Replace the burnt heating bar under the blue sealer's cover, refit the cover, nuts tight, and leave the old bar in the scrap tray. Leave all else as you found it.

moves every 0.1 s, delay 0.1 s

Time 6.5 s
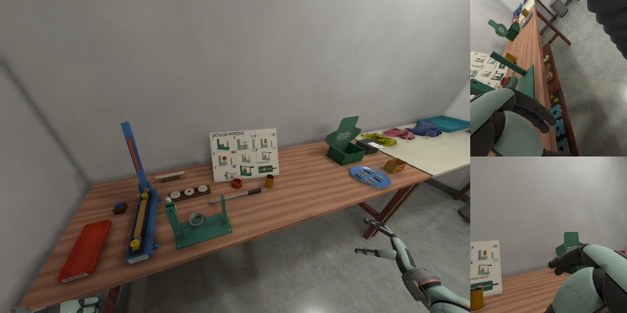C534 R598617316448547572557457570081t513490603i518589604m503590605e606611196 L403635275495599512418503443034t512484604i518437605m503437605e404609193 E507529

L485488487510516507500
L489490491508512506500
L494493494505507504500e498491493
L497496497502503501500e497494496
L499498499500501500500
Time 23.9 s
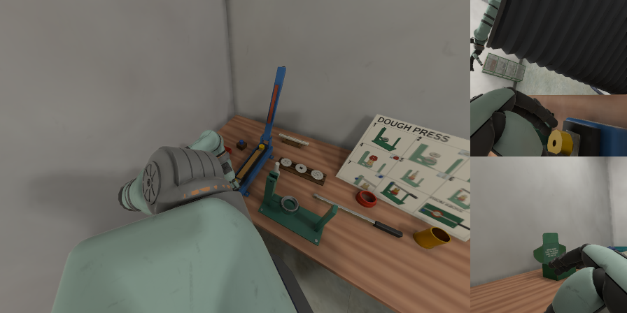C548 R624612185539547579588457482081t513490603i518589604m503590605e522605121 L490639341529595509470500595028t511483605i518442606m504442605e422596312 E568546

Lt501500500i500507500m500505500
L500499500500497501500t501498500i500502500m500501500
L500499500500485501500t501493498i500505498m500502499e500508484
L501498499500473500500t501485496i499509496m500503498
L501498499500467500500t502480494i499513495m500506497
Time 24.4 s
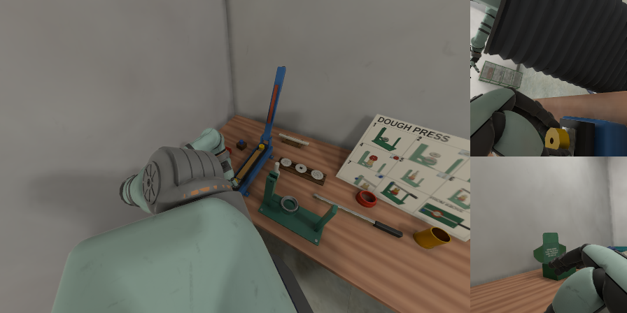C548 R624612185539547579588457482081t513490603i518589604m503590605e522606121 L490639342527596511463500593023t513481605i518446606m504445606e422597309 E568546

L501498499500468500500e503514462
L501497500500480500500i499513496m500507498
L501497500t501483495
L500498501
L500499501
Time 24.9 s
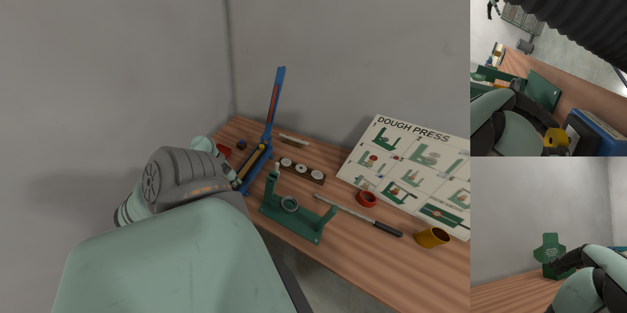C548 R624612185539547579588457482081t513490603i518589604m503590605e522606122 L490638342520596521428500569019t513478604i518447605m503446605e422602295 E568546

hold
hold
L500493501
L499486501
L493480502500498500500
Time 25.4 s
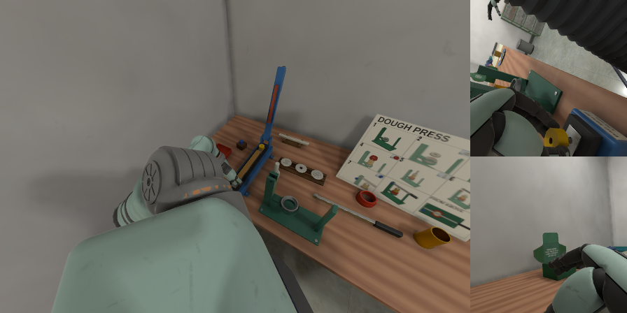C548 R624612185539547579588457482081t513490603i518589604m503590605e522606121 L490637341520596521428500569019t513478604i517447605m503446605e422602296 E568546

L484477504500496499500
L470484507500496499500
L458496510500496500500e488487484
L456510511500495500500e495496481
L461522510500494500500e501504482
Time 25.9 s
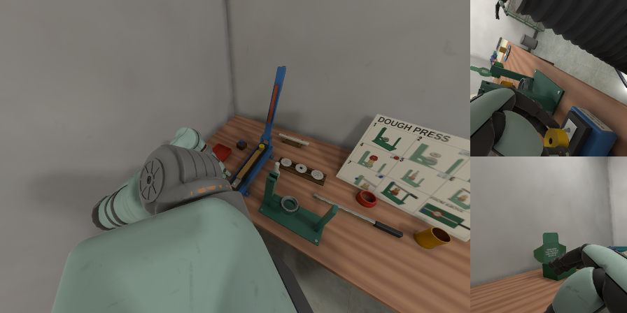C548 R624612185539547579588457482081t513490603i518589604m503590605e522605121 L478629345520596522424501565019t513478604i517447605m503446605e415594293 E568546

L472533507500495501500e509513485
L482542504500496501500e516520488
L491541502500496501500e518521491
L498535501500496501500e517519493
L501525500e513514496
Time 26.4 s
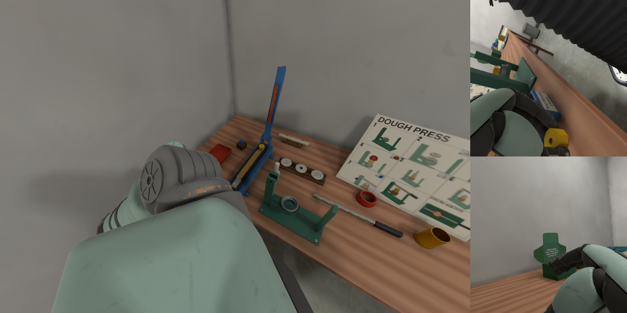C548 R624612185539547579588457482081t513490603i518589604m503590605e522605121 L463648348518596524418501558019t513478604i517447605m503446605e420601285 E568546

L501515500e508508498
L501506500e504504499
hold
hold
L500499500
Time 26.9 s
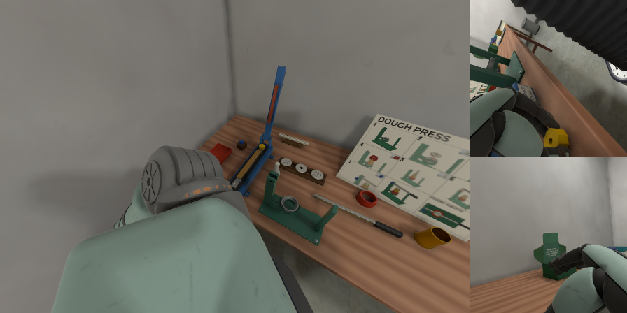C548 R624612185539547579588457482081t513490603i518589604m503590605e522605121 L464655348517596524417501556019t513478604i517447605m503446605e424605284 E568546

hold
Lt500491498i500506498m500503499
Lt500499500i500501500m500501500
Lt500501500i500499500m500499500
Lt500501500i500498500m500498500
Lt500501500i500498500m500497500
Lt500502500i500497500m500497500
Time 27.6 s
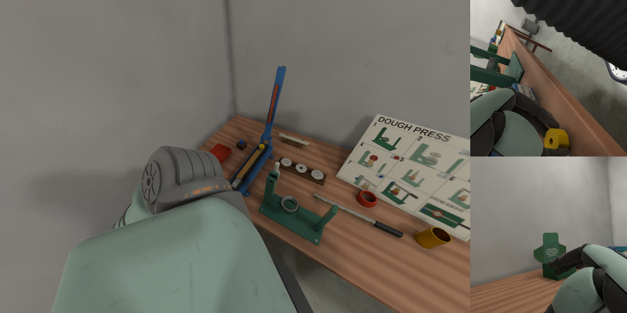C548 R624612185539547579588457482081t513490603i518589604m503590605e522606121 L463656348517596524417500556023t512481604i518445606m503444606e424605284 E568546

Lt500508500i500490500m500491500
Lt500506500i500491500
L500491500t500502500i500496500m501496500
L500478500500501500500
L505467504501502500500
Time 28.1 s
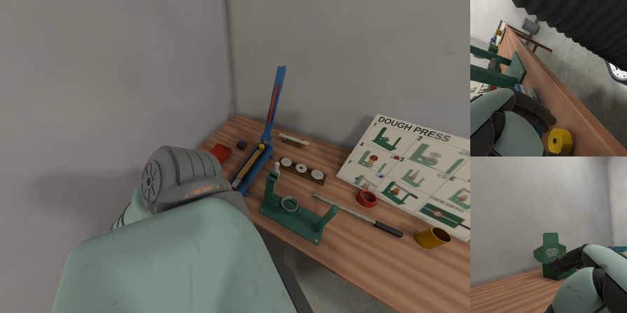C548 R624612185539547579588457482081t513490603i518589604m503590605e522606121 L463653348517596524417500556037t512486604i518436606m503436606e423604284 E568546

L513461510501503499500
L520461515501504499500t500499500e491487528
L527466521501504499500e497492534
L533474525501504499500e503496540
L537483527500504499500e511500543
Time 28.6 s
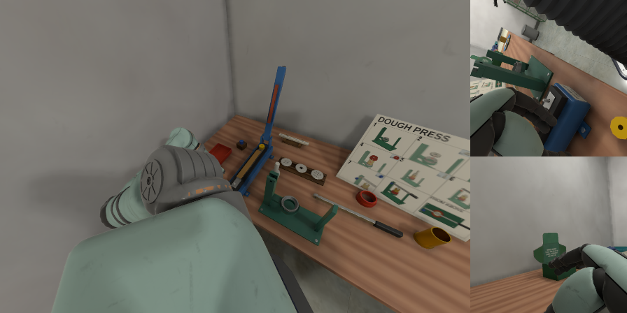C548 R624612185539547579588457482081t513490603i518589604m503590605e522606121 L474634356519595525421500561034t512484604i518438606m504437606e418597295 E568546

L539489529501504499500
L539493530501504499500
L539496529501504499500
L539496528502504498500
L539496528502503499500e532505535
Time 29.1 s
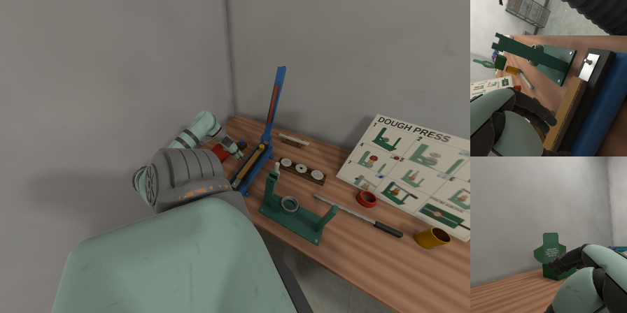C548 R624612185539547579588457482081t513490603i518589604m503590605e522606121 L498630373523594524427501568034t512484604i518438606m504437606e431597323 E568546

L539496529501503499500e535503534
L540496529501504499500e537500533
L540495529502504499500
L537496527502503499500
L532496523501503499500
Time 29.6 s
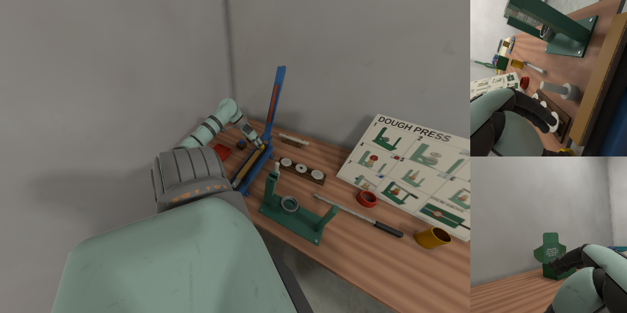C548 R624612185539547579589457482081t513490603i518589604m503590605e522606121 L517628387526594523431500573034t512484604i518438606m504437606e447597338 E568546

L522497516
L509498506
hold
L499498499
L499498499501500500500
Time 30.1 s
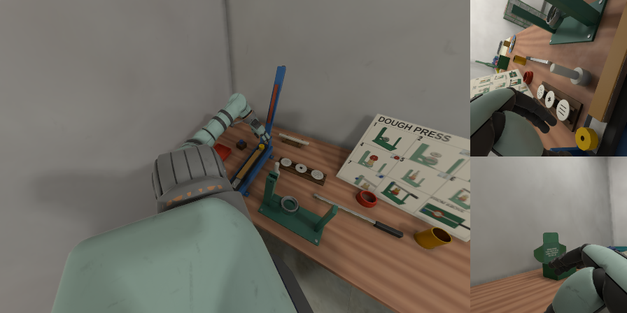C548 R624612185539547579589457482081t513490603i518589604m503590605e521606121 L525627393527594523433500574034t512484604i518438606m504437606e457595345 E568546

L500499499
hold
L500505499t500499500i500501500m500501500
L501515499
L501520499i500502500
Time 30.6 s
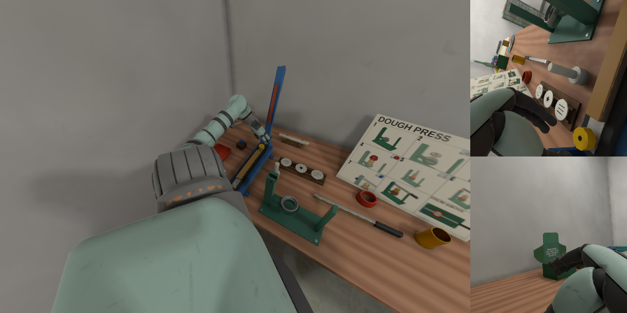C548 R624612185539547579589457482081t513490603i518589604m503590605e521605121 L525630393527593524433500574033t513484604i518438606m504437606e458595344 E568546

L500518499t500494499i500505499m500503499
L500515499t500498500i500502500m500502500
L500513499t500495499i500504499m500502499
L499509499t501491498i500506498m500504499
Lt500497500i500505500m500505500
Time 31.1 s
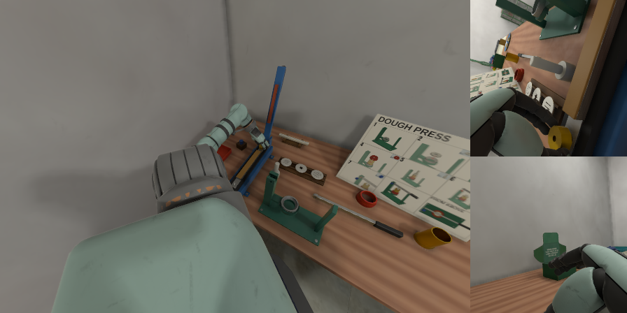C548 R624612185539547579589457482081t513490603i518589604m503590605e521605121 L526639393527593524433500574026t513480604i518442605m504440605e461600342 E568546

L500499499t500503501i500498501
Lm500503501
L500499499500493500500m500505500e498506493
L500499499500480500500t501495499i500504499m500501499
L501499499500471499500t501489498i500508498m500502499
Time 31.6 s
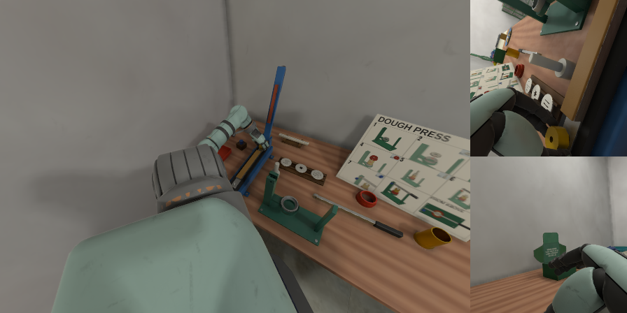C548 R624612185539547579589457482081t513490603i518589604m503590605e521605121 L526640393523593527423500564025t513481605i518442606m504445606e459603339 E568546

L501498499500468499500t501486497i500510498m500503498
L501498499500468500500t501486497i500509498e492515479
L501498499500469500500t501488497
L501498499501476500500t501495499i499504499m500502500
L500498499501489500500t500501500i499500500m500500501
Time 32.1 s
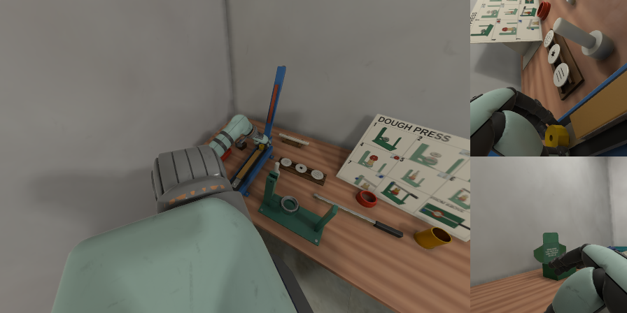C548 R624612185539547579589457482081t513490603i518589604m503590605e521606121 L526640393505593536401500513021t512478604i518444605m504445605e455610329 E568546

Lt500501500i500499500m500499500
Lt500502500i500498500m500498500
L500499499500500500500t500499500i500501500m500500499
Lt500500499i500500499m500500499
L498498496500508500500t500501500i500499500m500499500
L495497491500522500500e494493507
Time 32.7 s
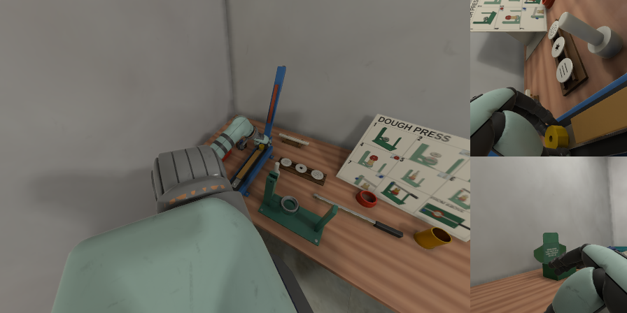C548 R624612185539547579589457482081t513490603i518589604m503590605e521605121 L526640392505593536401500515025t512480604i518442605m504443605e454609329 E568546

L487497489500531500500i500499500e491488510
L475498493500533500500e488484512
L483498508500527500500t500499500
L509498530499515500500m500504498
L526498530m500508498
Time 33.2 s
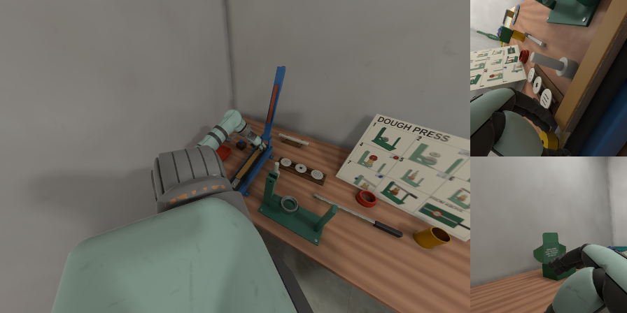C548 R624612185539547580588457482081t513490603i518589604m503590605e522606122 L523639395523593528420501561033t512481604i519437606m505432607e457602339 E568546

L531499508500500501500m499513497
L517500484i499507499m500504499
L492498469i500501500m500498500
L473497473t502500500
L465497488500500499500t508492500m500497501e475502485
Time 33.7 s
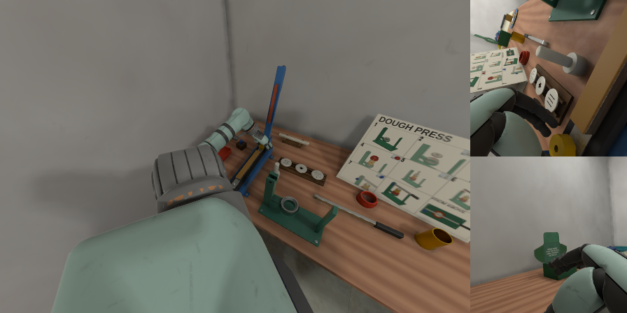C548 R624612184539547579589457482081t513490603i518589604m503590605e521605120 L526640388521594528421500561034t507489605i518442605m504443605e457603337 E568546

L479497512
L510499535t501498500
L528500532
L531502509i499505499m499509498
L517501484i499506499m499503499
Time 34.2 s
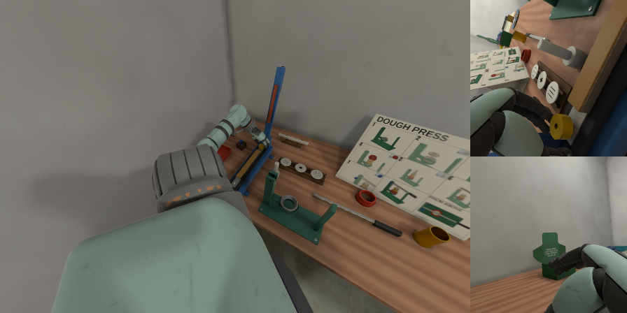C548 R624612185539547579589457482081t513490603i518589604m503590605e521606122 L527639397522593528421501561029t513481605i518438606m504439606e460601342 E568546

L492497468i499501500
L473496473t501499500
L465496489t506491499i500499500e475501486
L480497513
L510500534t501498500
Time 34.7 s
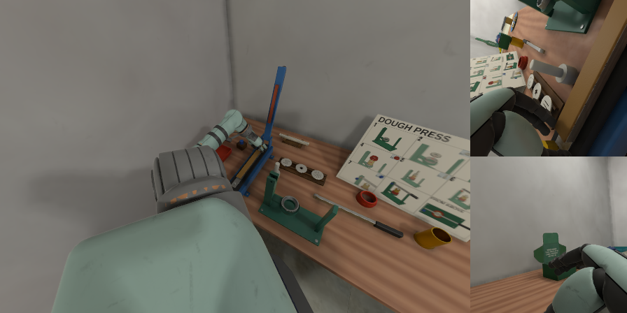C548 R624612185539547579588457482081t513490603i518589604m503590605e522605122 L520639389523593529421501561030t513481604i518436606m503441605e452603335 E568546

L528501532i500507499
L531502510t500501500i500504500
L517501485i499506500
L492497468i500501500
L473496472
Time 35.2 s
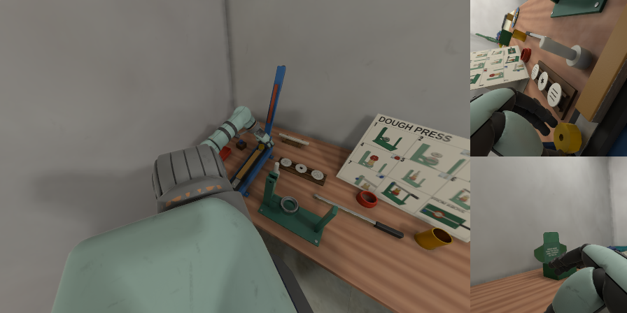C548 R624612184539547579589457482081t513490603i518589604m503590605e521605120 L529640391522593528421500561031t509485604i518441605m503441605e460602339 E568546

L465496489t506491500e475501486
L480497513t502494500
L510500535t500498500
L528501532
L532502510m499509499
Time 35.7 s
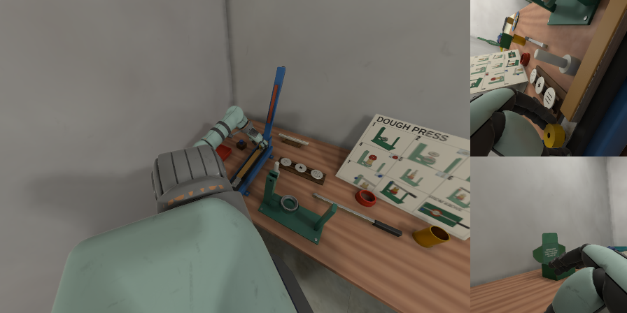C547 R624612185539546580588457482081t513490603i518589604m503590605e522606123 L524638397523593528421501561033t513480604i519434606m504435606e456601341 E568546

L517501485i499507500
L492498469i500502500
L473496473m500499500
L465495488t508491500i500499500e474501486
L480497512t505494500e497496502
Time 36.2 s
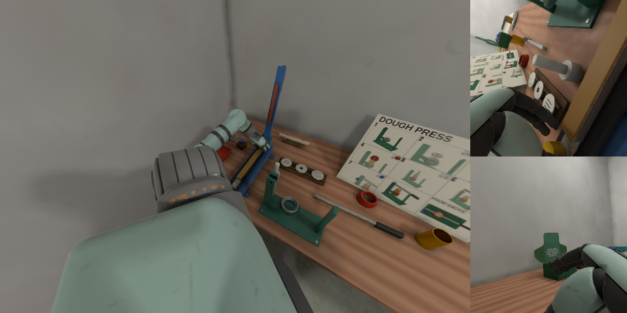C548 R624612184539547579588457482081t513490603i518589604m503590605e522605120 L523639387522593529421500561030t511484605i518441605m503441605e453603336 E568546

L510500535t501498500e528491522
L528501532i500506499m500501500e537493523
L532502509m499510499
L517501484t500501500i499506499m500504500
L492497469i500501500m500501500
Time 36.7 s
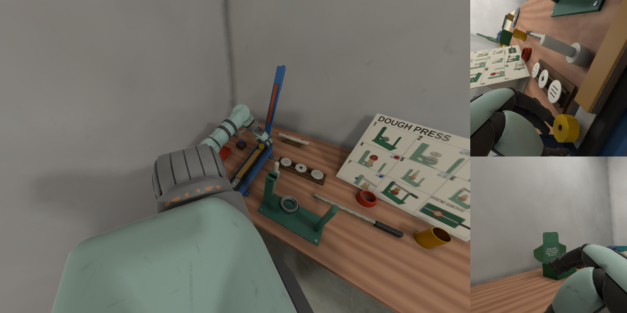C548 R624612184539547579589457482081t513490603i518589604m503590605e521605120 L530639393522594528421500561028t511482605i518441605m503441605e460602339 E568546

L473496473
L465496488t506491500
L477497508
L501499523t500498500
L515502521
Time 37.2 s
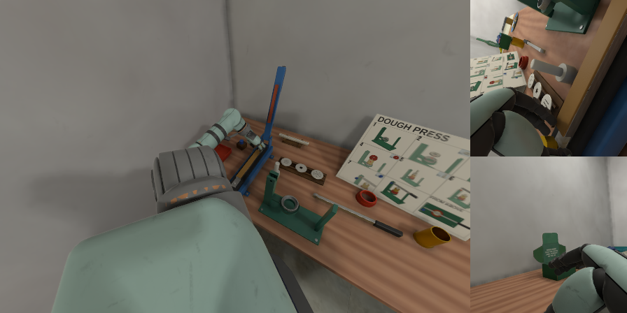C548 R624612185539546580588457482081t513490603i518589604m503590605e522606122 L520638391523593528421501561030t513481605i518436606m504440605e451602337 E568546

L518504509
L512504500m499509499
L505501498i499502500
Li499500500m500501500
Lm500499500
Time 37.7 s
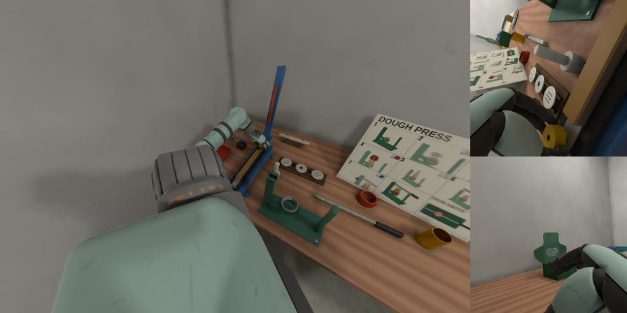C548 R624612184539547579589457482081t513490603i518589604m503590605e521605121 L525640392522593528421500561027t513481605i518441605m503442605e456601338 E568546

L500497499
hold
L500498499
L498497494
L493496489
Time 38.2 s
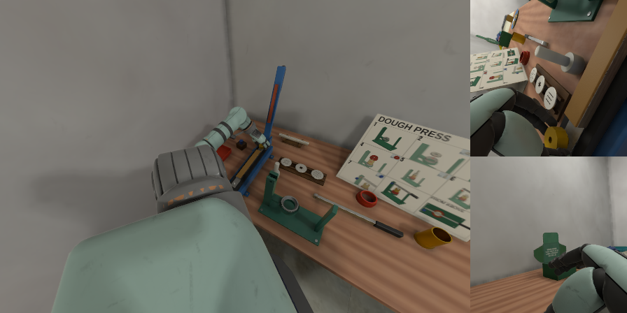C548 R624612184539547579589457482081t513490603i518589604m503590605e521605121 L525639392522593528421500561028t513481605i517440605m503440605e456601339 E568546

L483497490
L478498497e487500492
L498498517e512497508
L521499533i501501500
L531500520m499509498
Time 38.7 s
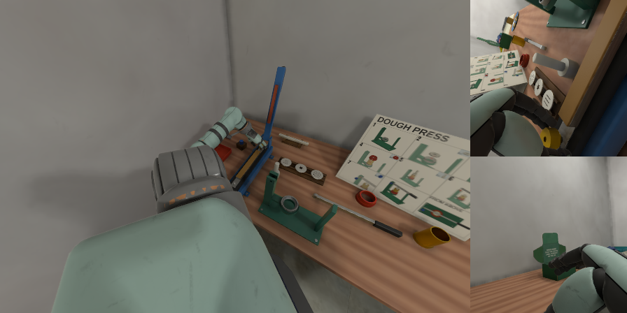C548 R624612185539546580588457482081t513490603i518589604m503590605e522606122 L523638395523593528421501561034t513481605i518437606m504432607e454601339 E568546

L528501497i499508499
L511499483m500502500
L492498480501501500500i500501500
L485498491500510500500m500499500
L486498502500519499500i500502500m500503500
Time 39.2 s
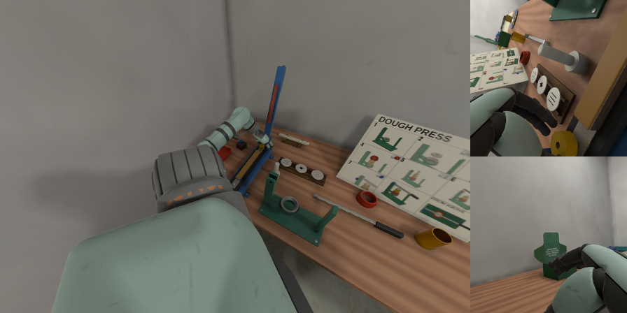C548 R624612184539547579588457482081t513490603i518589604m503590605e522605121 L528639391523593527425500566033t509486605i518441605m503441605e458601340 E568546

L492499505500514499500t504495500i500505500m500505500
L498499503500505500500
Li500505500m500505500
L499498500500497500500i500501500m500505500
L499498499500485500500t500498500m500501500
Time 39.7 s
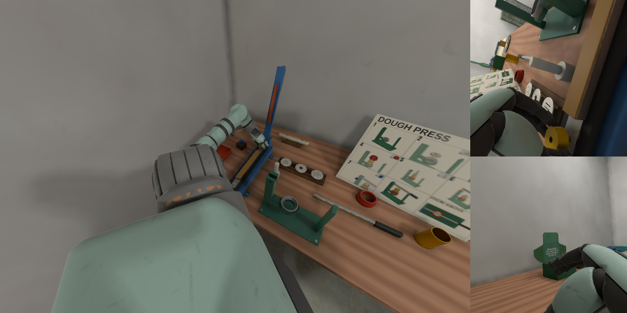C548 R624612185539547579589457482081t513490603i518589604m503590605e521605121 L526639393527593524433500575024t513482605i518445606m503446606e459599343 E568546

L500498498500472500500t501491498i500505499m500502499e486514481
L501498499500467500500t501484496i500510497m500504497
L501498499500468500500t502480494i499513496m500507497
L500496499501480500500
L500495499i499514495m501507497
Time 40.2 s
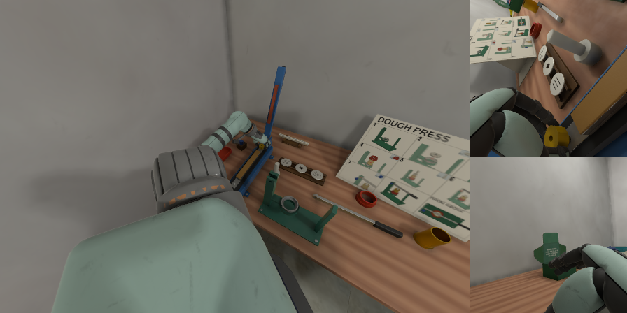C548 R624612185539547579589457482081t513490603i518589604m503590605e522605121 L526639393512593533406500534019t513478604i518445605m503447605e454604335 E568546

hold
L499498500
Lm500507498
hold
hold
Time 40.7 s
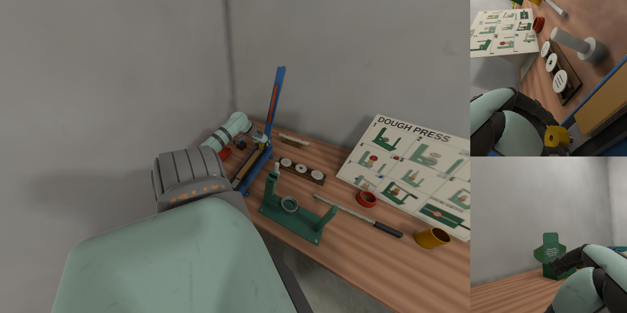C548 R624612185539547579589457482081t513490603i518589604m503590605e521605121 L526638393511593534405500532019t513478604i518445605m503447605e453605334 E568546

L499493499
L498486499
L494480496499501500500
L487477491499503500500e486491501
L475484484499505500500e476494491
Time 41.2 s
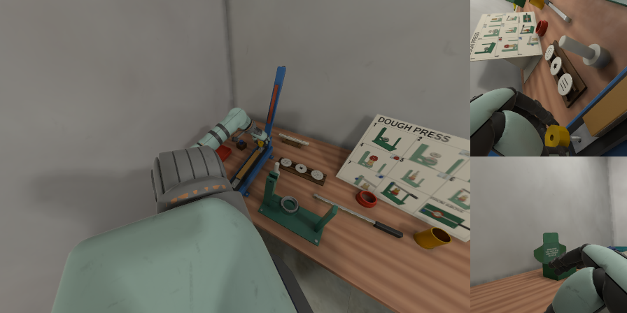C548 R624612185539547579589457482081t513490603i518589604m503590605e522605121 L524632391512593534406500533018t513478604i518446605m503449605e450602335 E568546

L463494476498505500500e467496481
L457498472498505501500e464495475
L457499472499505501500t501481494m501505498e466494472
L459500473498505501500e469493472
L460501474498505501500e472492472
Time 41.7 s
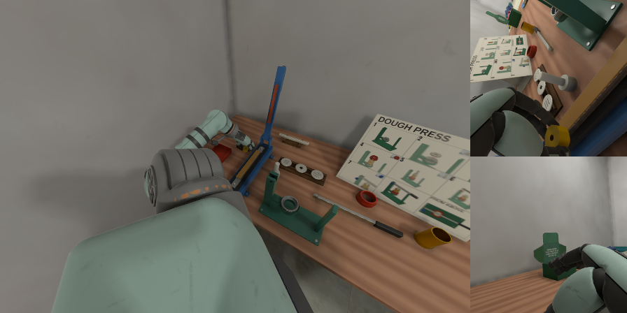C548 R624612185539547579588457482081t513490603i518589604m503590605e522605121 L501629377514594530409500542018t512478604i518446605m503448605e430598321 E568546

L460502474498505501500e474492470
L459505474498504500500e477493467
L460512474498504500500e481495466
L463520476498505501500e488499468
L470531481498506501500e497506475
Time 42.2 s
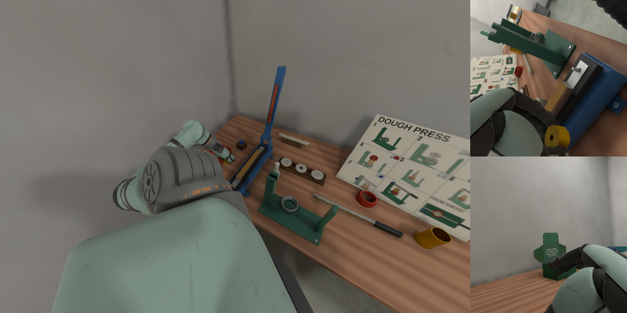C548 R624612185539547579588457482081t513490603i518589604m503590605e522605121 L479635364516595526413500550018t512478604i518446605m503448605e419596304 E568546

L479539487498505501500e505512483
L490539493498504501500e510515491
L497534498499504502500
L500524500
L500514500
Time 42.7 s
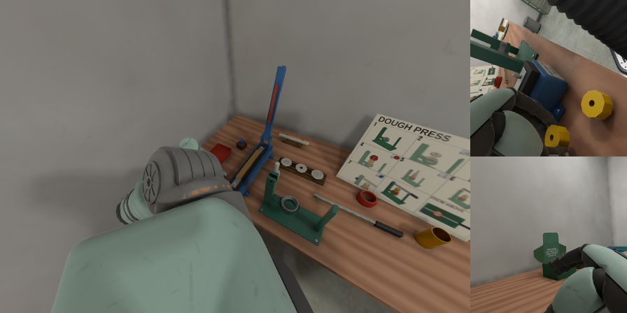C548 R624612185539547579588457482081t513490603i518589604m503590605e522605121 L473655360516596523418500557018t512478604i518446605m503448605e423603299 E568546

L500506499500500500500
hold
hold
hold
L500499501
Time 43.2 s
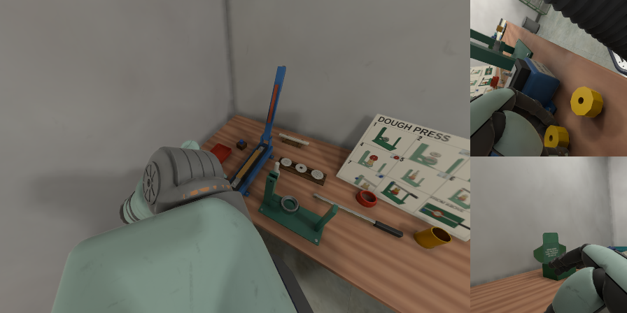C548 R624612185539547579588457482081t513490603i518589604m503590605e522606122 L473656360516596523418500557018t512478604i518446605m503448605e424603299 E568546

hold
hold
hold
Lt504481494m500505498
hold
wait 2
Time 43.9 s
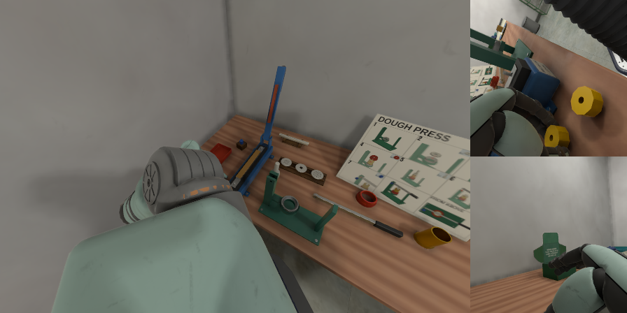C548 R624612185539547579588457482081t513490603i518589604m503590605e522606121 L473656360516596523418500557018t512478604i518446605m503448605e424603299 E568546

Lt502482495i499513496m501504498
Lt501491498i500506498m500502499
L501501500t500501500i500500499m499500500
Li500499500m500499500
Lt500501500i500498500m500498500
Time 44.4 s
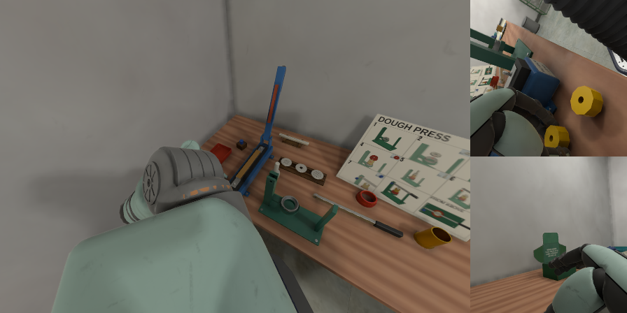C548 R624612185539547579588457482081t513490603i518589604m503590605e522606121 L473656360516596523418500557021t512480605i518445605m503448605e424603299 E568546

Lt500501500i500498501m500497500
Lt500503500i500497500m500496500
Lt500508500i500491500m500489500
L500496500t500502500i500497500m500495500
L500483500t500501500i500497500m501495500
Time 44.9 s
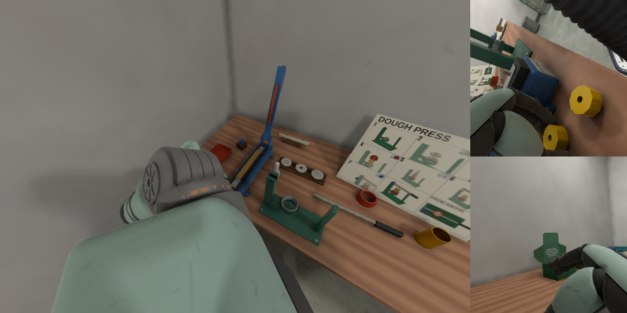C548 R624612185539547579588457482081t513490603i518589604m503590605e522606121 L473656360516596523418500557034t512485605i518438605m503439605e424603299 E568546

L501468500
L505457501
L511453503501500499500i500499500m500499500
L523459505e495487517
L535470508e505496524
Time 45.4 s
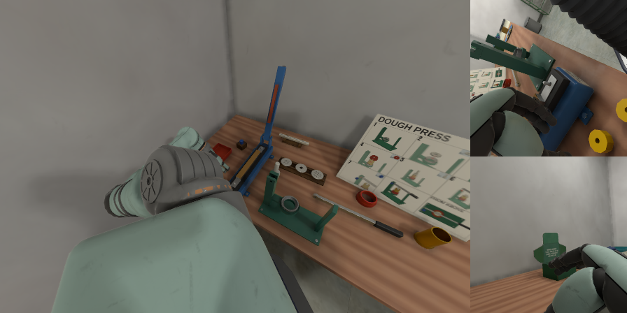C548 R624612185539547579588457482081t513490603i518589604m503590605e522606121 L477637361516596524417500556034t512484605i518438605m504438605e418595302 E568546

L544484511e514504529
L550494512501500499500
L552498512
L548501511
L531511507501500499500
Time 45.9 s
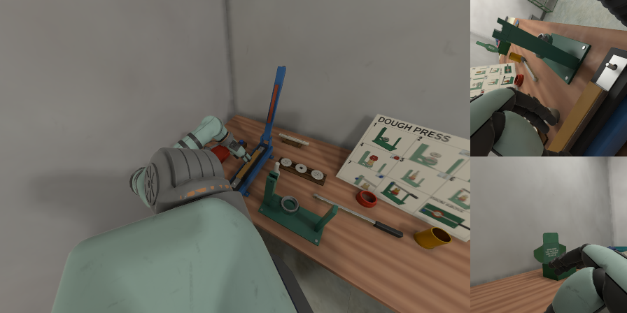C548 R624612185539547579588457482081t513490603i518589604m503590605e522606121 L502632366517595525418500557034t512484605i518438605m503437605e426597318 E568546

L513522502e516518496
L503523500e511517491
L500517499t500497500i500502500m500503500
L500508499t500494500i500504500m500505500
hold
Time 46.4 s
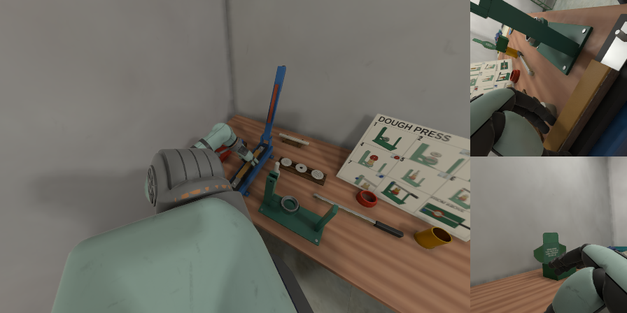C548 R624612185539547579589457482081t513490603i518589604m503590605e522606121 L508641367518595525418500557032t512483605i518438605m503439605e434604319 E568546

Lt500495500i500504500m500505500
Lt500496500i500504500m500505500
Lt500496500i500504500m500505500
Lt500501500i500504500m500499500
Li500505500m500499500
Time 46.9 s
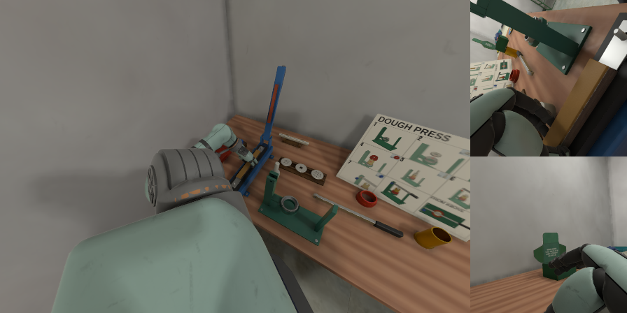C548 R624612185539547579588457482081t513490603i518589604m503590605e522606121 L508641367518595525418500557022t512478605i518444605m503444606e434604319 E568546

Lt500495499i500501500m500502499
Lt501487497i499504499m500505499
Lt502483495i499507497m500507498
Lt501487497i499506498m500505499
L500494500i500507498m500506498
L500487500t501488497
L500482500i500508498
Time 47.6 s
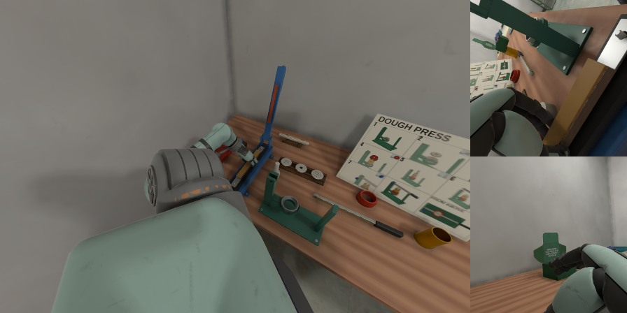C548 R624612185539547579588457482081t513490603i518589604m503590605e522605121 L508639367518595525418500557019t512477605i518445605m503445606e433603320 E568546

L500480499t501487496
L500486499t501486496
L500494500t501484495i500509497m501507497
Lt501483495i499510497
hold
